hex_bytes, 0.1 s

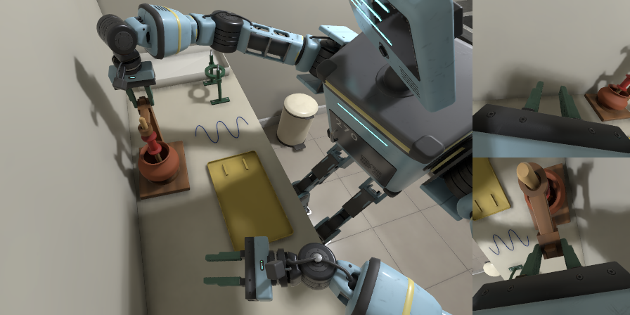R -272 507 561, 1 100 0, -97 1 -24, 37. L -37 532 93, -98 20 1, 1 1 100, 32. Base. Camera 765, 2 82 58, 100 -3 0

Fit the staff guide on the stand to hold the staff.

7FC80080D800800800BFC800800800800800800B57800800800
